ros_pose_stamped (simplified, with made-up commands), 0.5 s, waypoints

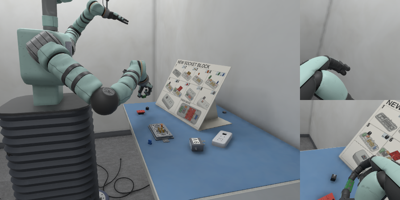R 440 -56 92, -17 30 -94, 86 51 0, 10, tips 15 24 90, 15 54 92, 6 38 52. L 404 356 498, 84 -33 -42, -34 -94 7, 81, tips 13 10 103, 18 -89 104, 3 -89 105. Base. Camera 248 -1066 373, 21 94 -28, 98 -22 -1
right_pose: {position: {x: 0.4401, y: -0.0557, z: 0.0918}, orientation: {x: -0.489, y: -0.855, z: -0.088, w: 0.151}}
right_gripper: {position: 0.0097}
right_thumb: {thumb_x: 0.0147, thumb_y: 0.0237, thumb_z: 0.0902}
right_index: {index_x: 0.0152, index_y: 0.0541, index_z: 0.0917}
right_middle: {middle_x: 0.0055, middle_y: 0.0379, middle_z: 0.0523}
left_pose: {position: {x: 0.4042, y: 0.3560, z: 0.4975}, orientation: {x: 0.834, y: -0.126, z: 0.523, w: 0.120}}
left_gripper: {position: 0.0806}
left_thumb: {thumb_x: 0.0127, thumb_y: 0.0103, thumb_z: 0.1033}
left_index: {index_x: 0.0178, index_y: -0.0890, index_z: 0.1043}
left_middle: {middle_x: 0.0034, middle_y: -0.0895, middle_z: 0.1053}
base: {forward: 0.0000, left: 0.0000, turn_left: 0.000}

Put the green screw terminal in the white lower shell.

right_pose: {position: {x: 0.4602, y: -0.2334, z: 0.0739}, orientation: {x: -0.673, y: -0.718, z: -0.120, w: 0.128}}
right_gripper: {position: 0.0000}
right_thumb: {thumb_x: 0.0152, thumb_y: 0.0286, thumb_z: 0.0879}
right_index: {index_x: 0.0160, index_y: 0.0479, index_z: 0.0892}
right_middle: {middle_x: 0.0055, middle_y: 0.0379, middle_z: 0.0522}
left_pose: {position: {x: 0.4040, y: 0.3554, z: 0.4980}, orientation: {x: 0.834, y: -0.126, z: 0.524, w: 0.120}}
base: {forward: 0.0000, left: 0.0001, turn_left: -0.001}
